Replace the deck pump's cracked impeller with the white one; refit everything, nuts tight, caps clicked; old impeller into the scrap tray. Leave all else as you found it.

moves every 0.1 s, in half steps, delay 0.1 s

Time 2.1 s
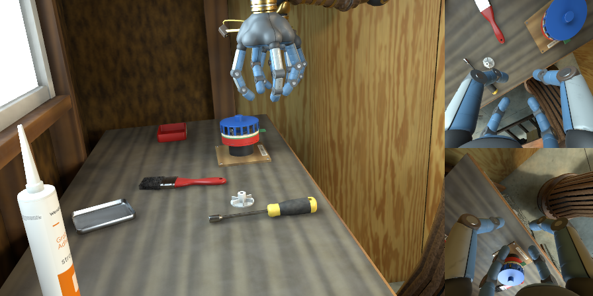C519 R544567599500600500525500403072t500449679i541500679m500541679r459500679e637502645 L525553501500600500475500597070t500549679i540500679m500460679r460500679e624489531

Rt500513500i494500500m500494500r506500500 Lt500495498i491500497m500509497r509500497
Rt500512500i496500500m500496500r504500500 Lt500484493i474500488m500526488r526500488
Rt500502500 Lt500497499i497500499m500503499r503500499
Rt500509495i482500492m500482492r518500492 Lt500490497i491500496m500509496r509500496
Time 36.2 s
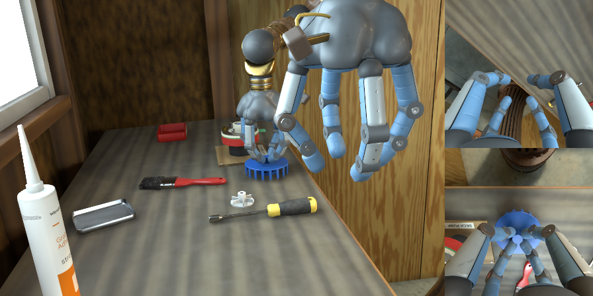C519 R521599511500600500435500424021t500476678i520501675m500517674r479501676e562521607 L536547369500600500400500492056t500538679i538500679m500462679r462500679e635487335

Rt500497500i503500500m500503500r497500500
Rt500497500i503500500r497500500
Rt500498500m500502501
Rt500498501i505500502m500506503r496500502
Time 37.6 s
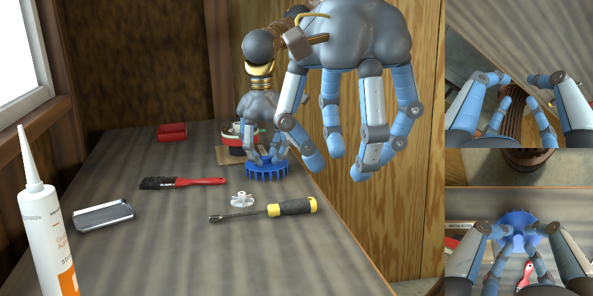C519 R521599511500600500435500424041t500470678i530500678m500530679r470500679e562521607 L536547369500600500400500492056t500538679i538500679m500462679r462500679e635487335

hold
hold
hold
R502484503
R503466500500498500500t500496500i503500500m500504500r496500500
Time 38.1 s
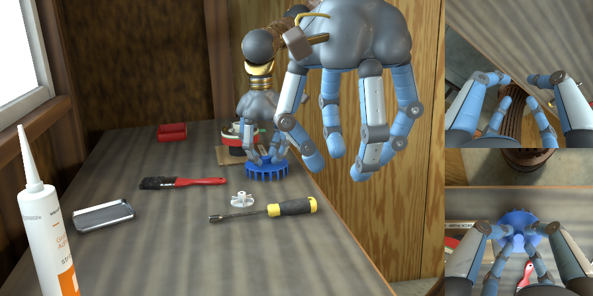C519 R521597511500600500435500424041t500470678i530500678m500530679r470500679e562521608 L536547369500600500400500492056t500538679i538500679m500462679r462500679e635487335

R501448487500484500500t500494500i506500500m500506500r494500500
R499440468500466500500
R497444445500448500500e445450456
R494454425500438500500e440448438
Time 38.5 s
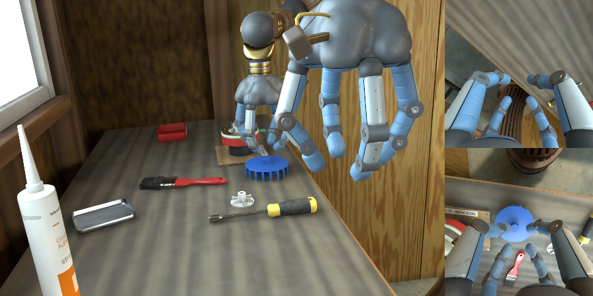C519 R521586504500600500455500411052t500464678i536500678m500536679r464500679e554513603 L536547369500600500400500492056t500538679i538500679m500462679r462500679e635487335

R493466419500432500500e445454429
R494476420500432500500m500501500e454460427
R496482424497432500500e460464428
R496486426497430500500
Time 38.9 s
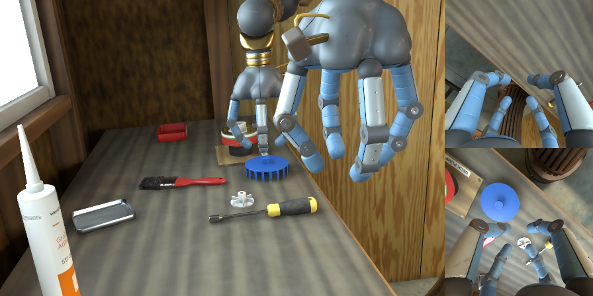C519 R519580486500600500506500400053t500464678i536500678m500537679r464500679e544503587 L536547369500600500400500492056t500538679i538500679m500462679r462500679e635487335

R496490426498432501500
R495492422498432501500
R495498415498432501500
R494502410498434501500e483476406
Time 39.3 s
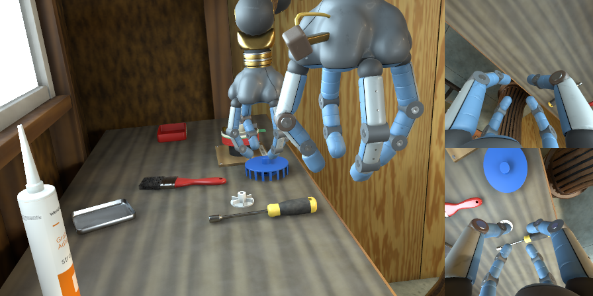C519 R517579468501600500556500417053t500464678i536500678m500537679r464500679e538498570 L536547369500600500400500492056t500538679i538500679m500462679r462500679e635487335

R495508422498448501500
R496512444498466501500
R500508473498484501500
R502500496
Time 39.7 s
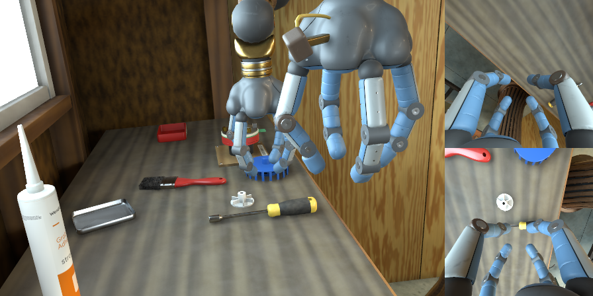C519 R516581454501600500577500436053t500464678i536500678m500537679r464500679e537496556 L536547368500600500400500492056t500538679i538500679m500462679r462500679e635487335

R502498506498500501500
hold
hold
hold
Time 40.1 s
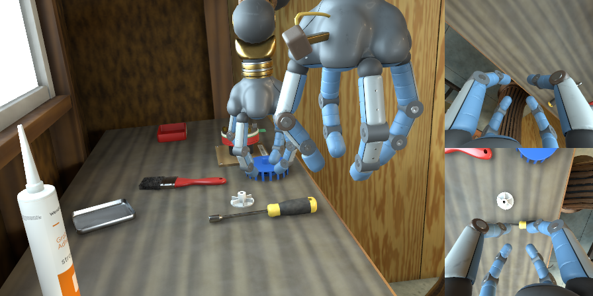C519 R516581454501600500577499436053t500464678i536500678m500537679r464500679e537496556 L536547369500600500400500492056t500538679i538500679m500462679r462500679e635487335

hold
hold
R501498504
hold
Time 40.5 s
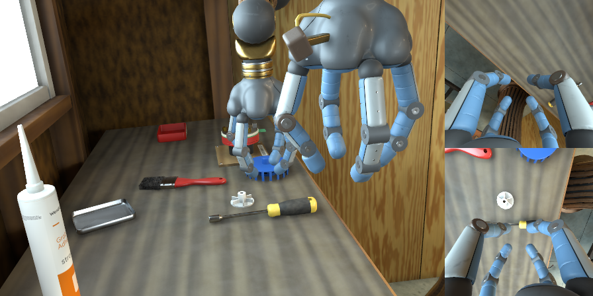C519 R516581454501600500577500436053t500464678i536500678m500537679r464500679e537496556 L536547369500600500400500492056t500538679i538500679m500462679r462500679e635487335

hold
hold
R505514494
R509530486
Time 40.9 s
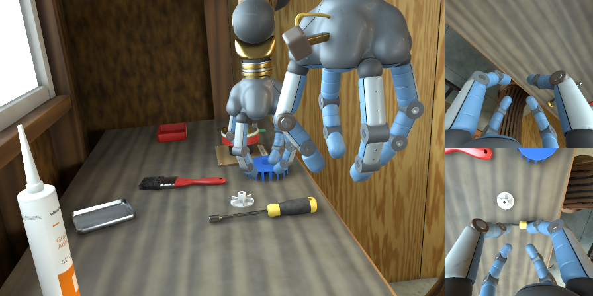C519 R516582454501600500577499436053t500464678i536500678m500537679r464500679e537497556 L536547369500600500400500492056t500538679i538500679m500462679r462500679e635487335

R509542489
R506546495e509520481
R504548502e508520487
R502548503e509524486
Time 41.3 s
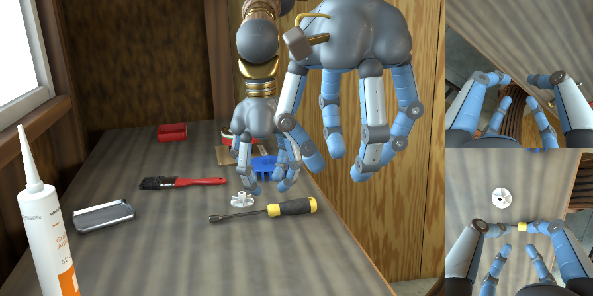C519 R517592452501600500577500436053t500464678i536500678m500537679r464500679e539501552 L536547369500600500400500492056t500538679i538500679m500462679r462500679e635487335

R502550503e511524487
R501548502
R503542500
R504536502
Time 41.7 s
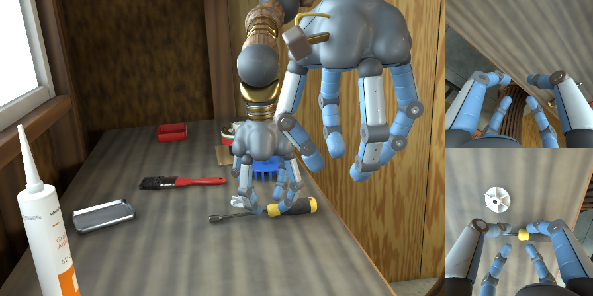C519 R517603452501600500577499436053t500464678i536500678m500537679r464500679e541506550 L536547369500600500400500492056t500538679i538500679m500462679r462500679e635487335

R502518503
R501504504
R501498504
Rt500502500i498500500m500498500r503500500
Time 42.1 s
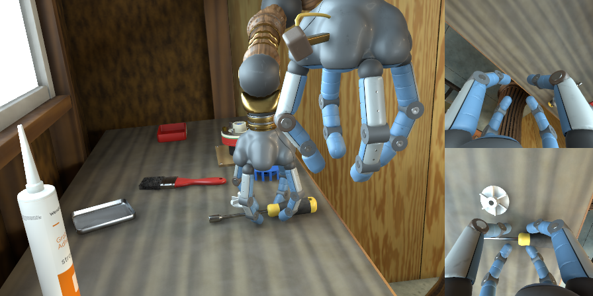C519 R517606452501600500577500436053t500464678i536500678m500537679r464500679e542508550 L536547369500600500400500492056t500538679i538500679m500462679r462500679e635487335

Rt500507500i492500500m500492500r508500500
Rt500511500i489500500m500489500r512500500
Rt500511500i489500500m500488500r512500500
Rt500511500i488500500m500491500r512500500
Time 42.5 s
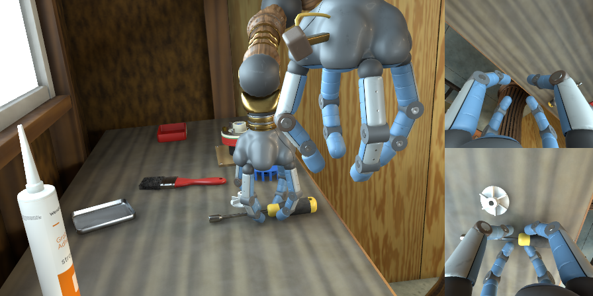C519 R517606452501600500577500436035t500474679i528499679m499529679r474500679e542508550 L536547369500600500400500492056t500538679i538500679m500462679r462500679e635487335

Rt500499499i497501498m501497498r502500498
Rt500501497i492502494m502491494r506500495
Rt500505495i485502490m502484490r511500491
Rt500510494i481502489m502480489r514500491
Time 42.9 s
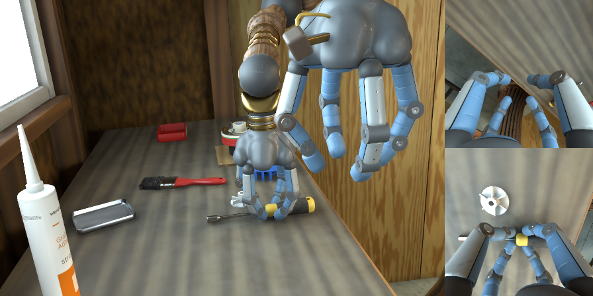C519 R517606452501600500577500436026t500479676i525496677m497525677r481500675e542508550 L536547369500600500400500492056t500538679i538500679m500462679r462500679e635487335

Rm503483491
Rt500505497
hold
hold
R502474503r511502494 L496496528503500500500
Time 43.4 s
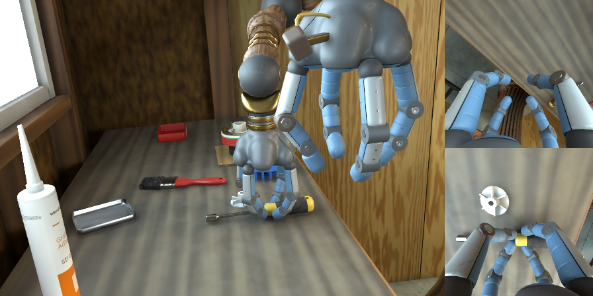C519 R517606452501600500577500436023t500481674i524495677m497523676r482499674e542508550 L536547369500600500400500492056t500538679i538500679m500462679r462500679e635487335

R502446503 L490494557
R501420502i482505491e485462506 L484492583506500501500
R499402506e481452509 L480490599507500500500
R498398521e481452521 L478490605508500501500
